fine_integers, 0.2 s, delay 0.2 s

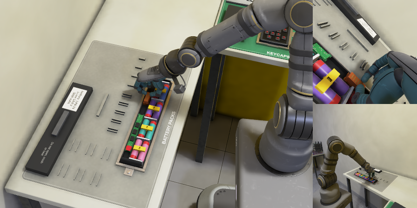R 438 -142 20, 4 4 -100, 99 -14 3, 3, tips 16 26 91, 16 46 92, 6 38 53. Base. Camera 339 671 1049, 5 -60 -80, -99 -11 1
43806,-14193,1961,-23708,-20522,-910,302,1584,2641,9124,1555,4621,9230,565,3787,5285,0,0,0

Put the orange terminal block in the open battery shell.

43774,-14178,1925,-23711,-20515,-907,484,1580,2460,9109,1596,4730,9247,563,3790,5276,19,12,2
